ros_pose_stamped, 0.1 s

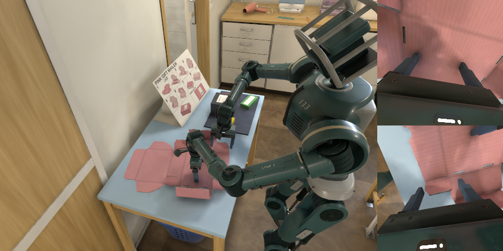R 407 -121 53, 7 0 -100, 100 5 7, 84. L 501 28 15, -1 1 -100, 5 -100 -1, 100. Base. Camera 317 850 1019, 19 -74 -65, -98 -20 -6
right_pose: {position: {x: 0.4072, y: -0.1210, z: 0.0532}, orientation: {x: 0.690, y: 0.723, z: 0.022, w: 0.026}}
right_gripper: {position: 0.0843}
left_pose: {position: {x: 0.5013, y: 0.0280, z: 0.0154}, orientation: {x: -1.000, y: -0.025, z: 0.005, w: 0.004}}
left_gripper: {position: 0.0996}
base: {forward: 0.0000, left: 0.0000, turn_left: 0.000}

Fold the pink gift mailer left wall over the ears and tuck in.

right_pose: {position: {x: 0.4083, y: -0.1208, z: 0.0424}, orientation: {x: 0.691, y: 0.722, z: 0.022, w: 0.026}}
left_pose: {position: {x: 0.5005, y: 0.0286, z: 0.0043}, orientation: {x: -1.000, y: -0.026, z: 0.004, w: 0.004}}
left_gripper: {position: 0.1002}
